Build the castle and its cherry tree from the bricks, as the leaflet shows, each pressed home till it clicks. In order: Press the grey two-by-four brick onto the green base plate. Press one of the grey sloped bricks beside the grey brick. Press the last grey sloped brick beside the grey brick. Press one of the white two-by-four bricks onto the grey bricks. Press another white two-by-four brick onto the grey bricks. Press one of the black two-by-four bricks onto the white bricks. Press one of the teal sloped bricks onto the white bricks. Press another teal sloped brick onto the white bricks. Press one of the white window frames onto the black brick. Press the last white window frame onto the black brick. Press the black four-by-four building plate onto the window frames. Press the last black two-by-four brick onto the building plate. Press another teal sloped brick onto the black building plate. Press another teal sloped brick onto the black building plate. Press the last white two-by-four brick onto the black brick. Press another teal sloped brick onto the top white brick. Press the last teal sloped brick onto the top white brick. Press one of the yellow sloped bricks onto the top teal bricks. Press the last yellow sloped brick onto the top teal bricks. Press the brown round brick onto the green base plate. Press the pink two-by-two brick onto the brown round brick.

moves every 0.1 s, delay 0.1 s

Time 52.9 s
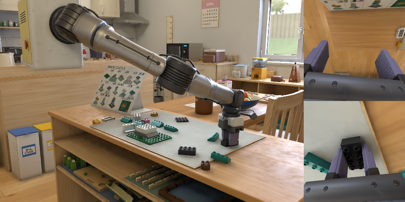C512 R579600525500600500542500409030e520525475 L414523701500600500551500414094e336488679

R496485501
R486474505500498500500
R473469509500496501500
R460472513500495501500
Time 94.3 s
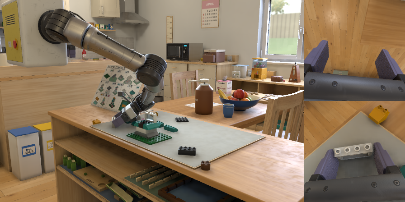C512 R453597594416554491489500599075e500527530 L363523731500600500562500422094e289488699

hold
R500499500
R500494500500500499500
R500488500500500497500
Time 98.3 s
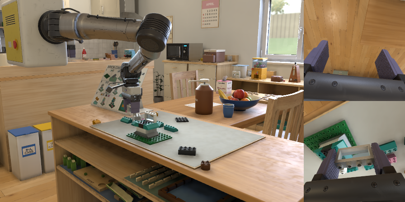C512 R479575562499600500448499585063e503492495 L363523731500600500562500422094e289489699

R528503468500485499500e478498461
R519507478500490500500e485502476
R510510488
hold
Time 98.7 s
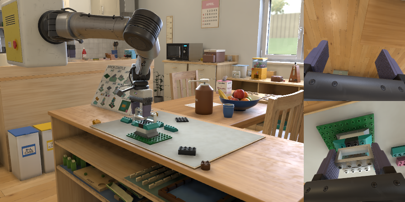C512 R489577550499600500434499575063e494491479 L363523731500600500562500422094e289489699

R501503499
hold
hold
R500504500499499500500
R500508501
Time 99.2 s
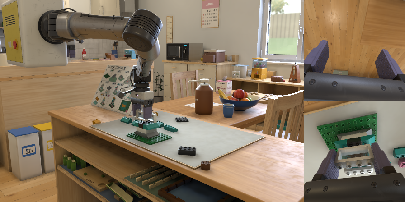C512 R490578549499600500434500575063e494491479 L363523731500600500562500422094e289489699

R501509501500499500500
R501506501
R501503500
R500501501
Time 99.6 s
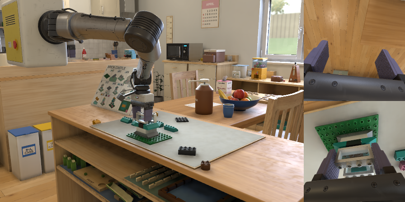C512 R490581550499600500433500575063e495492480 L363523731500600500562500422094e289489699

R499501501
hold
R498501499
R498501498
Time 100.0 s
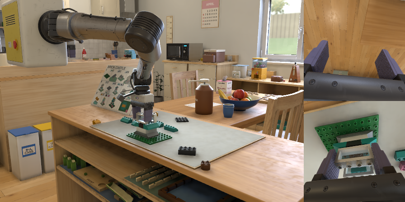C512 R490581550500600500433500575063e495492481 L363523731500600500562500422094e289489699

R500501498
hold
R501503500
R499506500
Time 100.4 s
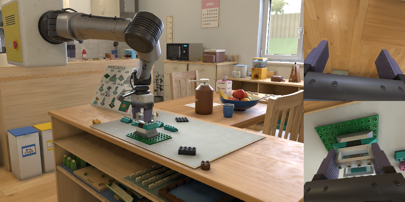C512 R490581550499600500433500575063e495492480 L363523731500600500562500422094e289489699

R498508500
R498510500
hold
hold
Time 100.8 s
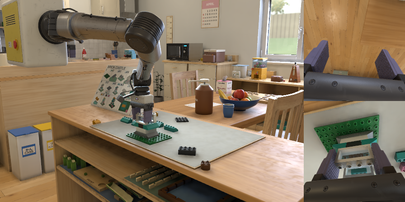C512 R490582550500600500433500575063e495493481 L363523731500600500562500422094e289488699

hold
R499504500
R500501500500500500511
hold
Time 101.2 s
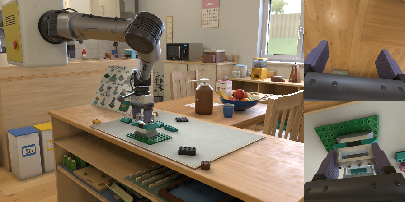C512 R490582550500600500433500575063e495493481 L363523731500600500562500422094e289489699

R500500500
hold
R500498500
R500493500
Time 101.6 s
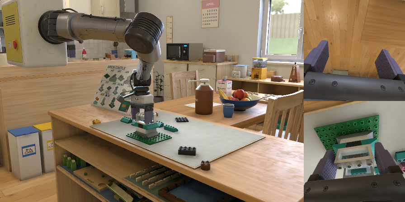C512 R490582550500600500433500574074e495493481 L363523731500600500562500422094e289489699

R502486502500500500504
R507476509500504500500
R513471518500508500500
R522476530500511500500
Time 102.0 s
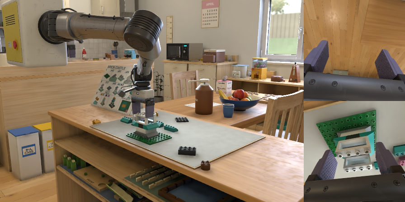C512 R491575552500600500436500577078e495491479 L363523731500600500562500422094e289489699

R528488539500513500500
R531498544500513500500e523497544
R531504544500512500500
R531507543500511499500
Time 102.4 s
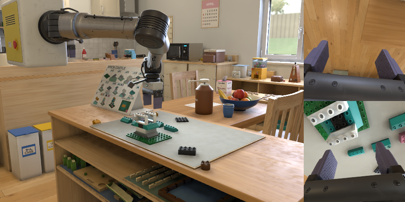C512 R502571567499600500450500587078e501490491 L363523731500600500562500422094e289488699

R531510543500510500500
R531512542500510500500
R531514542501510499500
R530516542501510499500
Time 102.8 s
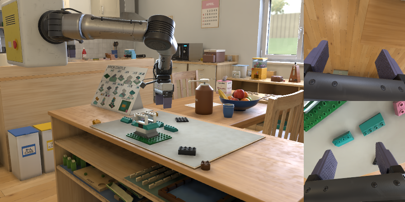C512 R515575585499600499464500593078e508492510 L363523731500600500562500422094e289488699

R529517541500509500500
R530518541500510500500e501514548
R530519540500510499500e498515550
R529522539500511499500
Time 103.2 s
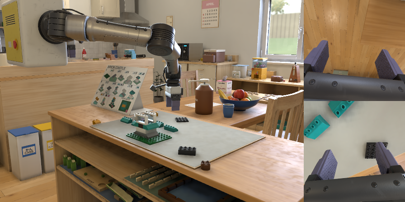C512 R528582602499600500478500597078e510498529 L363523731500600500562500422094e289488699

R527525537500511499500
R522528530500509499500
R516527522500506499500
R509522511
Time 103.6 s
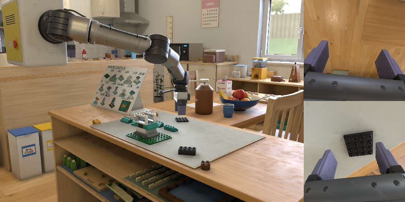C512 R538592616499600500491500600078e506507550 L363523732500600500562500422094e289488699

R504514503
R502507499
hold
hold
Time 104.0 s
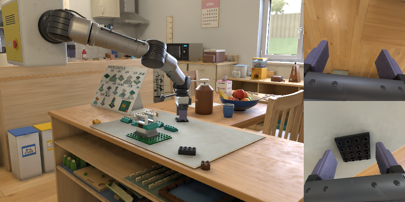C512 R539597618500600500493500600078e503512556 L363523731500600500562500422094e289488699

hold
R500504500
R500508500500500500472
R500511500
R500510500
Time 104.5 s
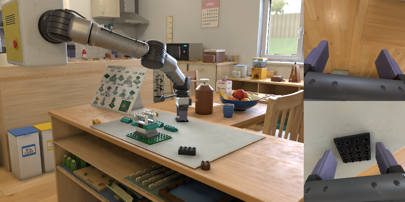C512 R539599618500600500493500600078e502513557 L363523731500600500562500422094e289488699

R500506500
hold
hold
hold
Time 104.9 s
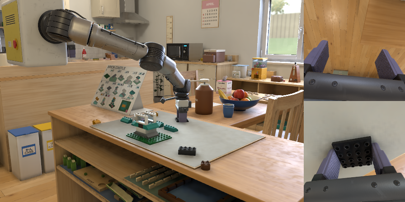C512 R539601618500600500493500600063e501515558 L363523731500600500562500422094e289488699

hold
R500493500
R499484499500501500500
R497471494500504500500
R492462488500509500500
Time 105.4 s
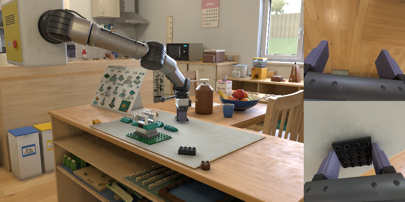C512 R539598618500600500493500600062e502513557 L363523731500600500562500422094e289488699

R485460477500514500500
R478464468500517500500
R473471461500517501500
R470477459500517501500e505477448
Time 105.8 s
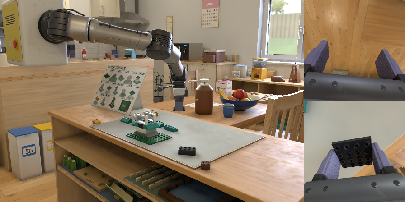C512 R534583610501600500510500599062e508501541 L363523731500600500562500422094e289488699

R470481457500516501500e501481449
R469484456500516501500e498484451
R469486455500516501500
R468488455500516501500
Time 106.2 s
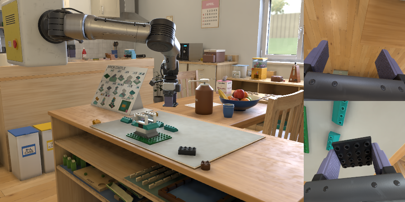C512 R521575593500600500533500595062e509493520 L363523731500600500562500422094e289488699

R468490455500516500500
R468492455499516500500
R468493455499516501500
R469495455500517501500
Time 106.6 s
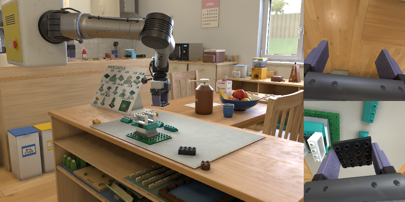C512 R509570574501600500553499585062e505490500 L363523731500600500562500422094e289488699

R471498458500518500500
R474502463500517500500
R482506475500511501500
R490508487
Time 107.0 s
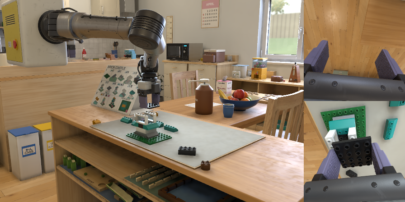C512 R497569557501600500572499569062e496490482 L363523731500600500562500422094e289488699

R497505496
hold
hold
hold
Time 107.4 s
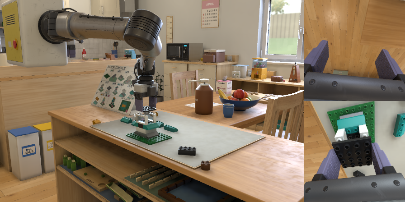C512 R494571554500600500574500567062e494491479 L363523731500600500562500422094e289488699

R500505500e503497505
R500509500e503500505
R500509500
R499507500
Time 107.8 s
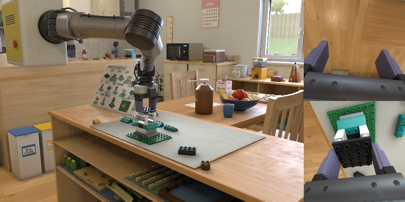C512 R494573554500600500575500567062e495490480 L363523731500600500562500422094e289488699

R500503499
R501501499
R501501500
R500501501
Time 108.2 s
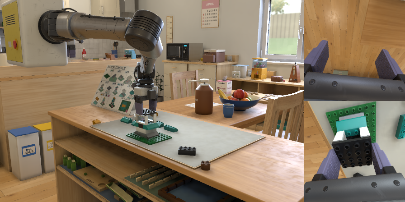C512 R494575553500600501574500567062e495491480 L363523731500600500562500422094e289488699

R499501501
R498501501
R498501500
R498502499
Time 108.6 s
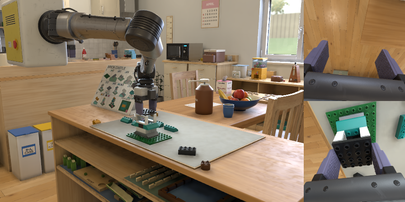C512 R494575554500600500574500567062e496491481 L363523731500600500562500422094e289488699

R498505498
R497510499
R496513498499500501500
R495515498
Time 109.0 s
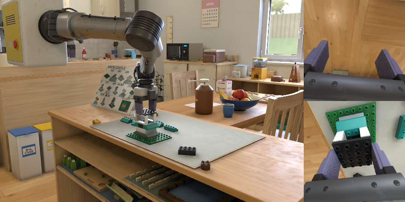C512 R494575554500600501574499567062e495492481 L363523731500600500562500422094e289488699

hold
hold
hold
R498507499
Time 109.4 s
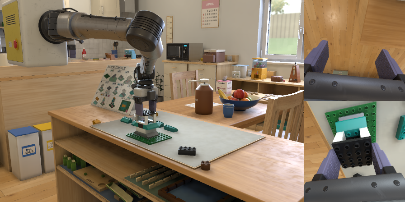C512 R494576554500600501574500567062e496492481 L363523731500600500562500422094e289488699

R500502500500500500511
R500501500
R500500500
hold
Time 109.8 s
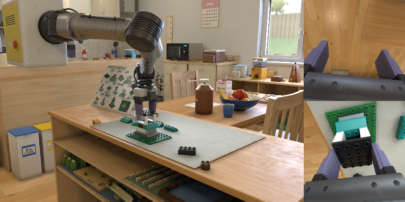C512 R494576554500600501574500567062e496492481 L363523731500600500562500422094e289489699

hold
hold
R501499500
R502494498500499500500
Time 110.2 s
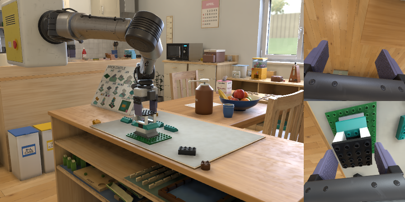C512 R494576554500600501574500567073e496492481 L363523731500600500562500422094e289488699

R505489494500497500473
R513487482500492500500
R523490470500487500500
R530495460500484500500
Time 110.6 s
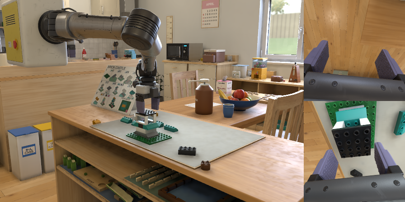C512 R498572549500600501569499572073e493490477 L363523732500600500562500422094e289488699

R533500457499485500500
R533505456499486500500
R533507456500487500500
R533510456500487500500
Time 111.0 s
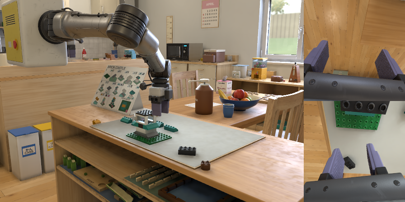C512 R511572531500600500552500585046e484489465 L363523731500600500562500422094e289488699

R533512458500487499500
R532515458500487499500
R531519459500487499500
R528525462499487500500
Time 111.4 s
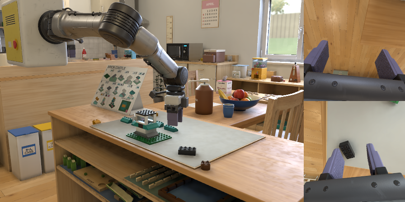C512 R524577514500600501536499593046e479488461 L363523731500600500562500422094e289488699

R525531468499487500500
R516532479
R508529490500496499500
R502521498
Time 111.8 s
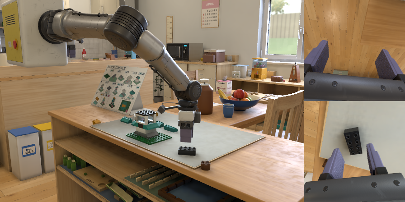C512 R533589502500600500523500597046e482490464 L363523731500600500562500422094e289488699

R500512500500500500500e508501507
R500505500
hold
hold
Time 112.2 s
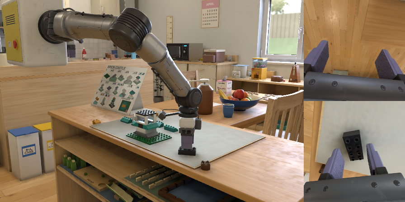C512 R533594502500600500523500597046e485491468 L363523731500600500562500422094e289488699

hold
R500502501
R500505501
R500511501
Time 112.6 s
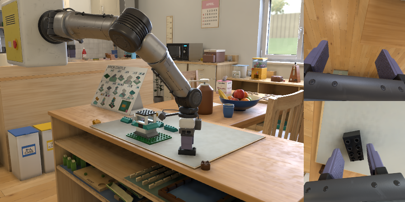C512 R533595502500600500523500597046e486491468 L363523731500600500562500422094e289488699

R500514501500500500472
R500512500
R500508500
R500504500
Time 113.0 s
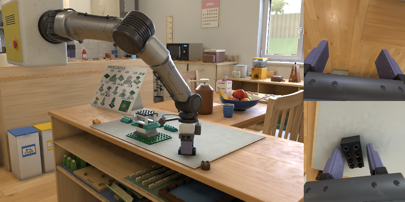C512 R533599502500600500522500597046e488493470 L363523731500600500562500422094e289488699

hold
hold
hold
R500493500
